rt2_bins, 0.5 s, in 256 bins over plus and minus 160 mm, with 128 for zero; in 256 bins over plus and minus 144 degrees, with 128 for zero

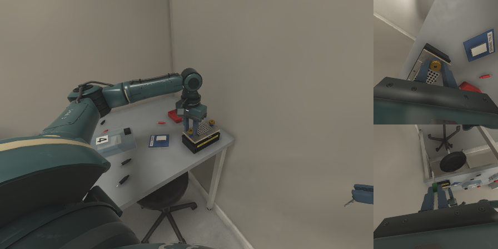R 409 -147 190, 21 67 -71, -95 32 2, 10. L 473 298 95, 1 -1 -100, 0 100 -1, 31. Base. Head 36 37. Camera 100 51 458, 65 47 -60, 58 -81 0

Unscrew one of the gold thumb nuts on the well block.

0 128 128 128 128 128 128 254 128 128 128 128 129 161 211 128 128 128 128 128
